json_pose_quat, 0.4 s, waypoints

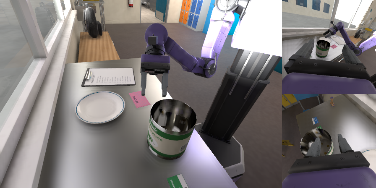R 569 -357 977, 71 35 -61, 45 -89 0, 57. L 541 46 1115, 2 -100 -7, -100 -2 5, 94. Camera 932 -225 1257, -72 -35 -60, -47 88 5
{"right": {"position": [0.569, -0.357, 0.977], "rotation": [0.099, -0.873, -0.207, -0.430], "gripper": 0.057}, "left": {"position": [0.541, 0.046, 1.115], "rotation": [0.490, 0.536, -0.498, 0.474], "gripper": 0.094}}

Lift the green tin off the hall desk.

{"right": {"position": [0.591, -0.346, 0.945], "rotation": [0.096, -0.882, -0.212, -0.409]}, "left": {"position": [0.541, 0.047, 1.115], "rotation": [0.490, 0.535, -0.499, 0.474]}}
